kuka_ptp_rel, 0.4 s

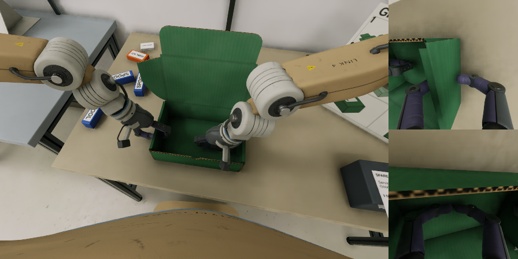R joints 90 9 -112 110 -54 -21 99, 328 -23 805, 16 30 -94, 3 95 30, 3, tips 0 -10 128, 0 10 130. L joints 91 37 -111 114 -45 -3 67, 342 126 821, 2 -43 -90, 9 90 -43, 8, tips 0 13 128, 0 -11 129. Torso joints 471. Base. Head 4 60. Camera 88 6 1324, 50 3 -87, 7 -100 0

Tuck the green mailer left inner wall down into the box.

R: PTP_REL {A1 -0.01, A2 0.11, A3 -0.01, A4 0.09, A5 0.05, A6 -0.04, A7 -0.05}
R: GRIP(11.6)
L: PTP_REL {A1 -1.95, A2 3.41, A3 0.71, A4 -0.55, A5 3.71, A6 2.77, A7 -3.95}
L: GRIP(0.0)
L: SET_thumb({thumb_x 0.0, thumb_y -1.4, thumb_z -0.6})
L: SET_index({index_x 0.0, index_y -0.6, index_z 1.0})
